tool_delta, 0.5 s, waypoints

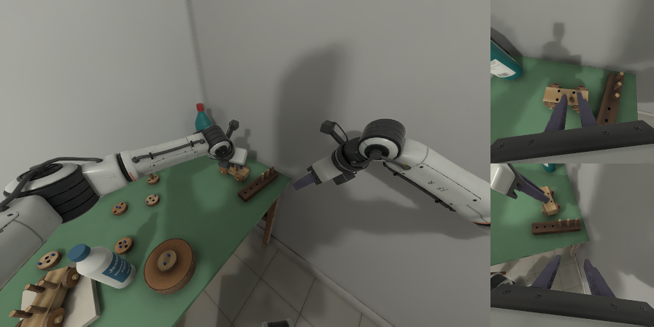R 196 407 347, -20 90 38, 88 0 47, 59. L -35 464 488, 17 84 52, 95 0 -31, 25. Base. Head -6 43. Camera 1262, 0 68 73, 100 0 0

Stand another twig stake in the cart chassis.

R500500500 L518512472499500502500 B500500500
